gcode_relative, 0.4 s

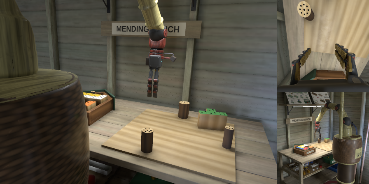R 701 -102 990, 0 1 -100, -98 -18 0, 93. Base. Camera -205 -421 1240, 88 39 -26, 41 -91 3

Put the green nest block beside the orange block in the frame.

G91 G1 X13.6 Y-107.7 Z-0.2 A0.2 B-0.2 C2.0 S93.0
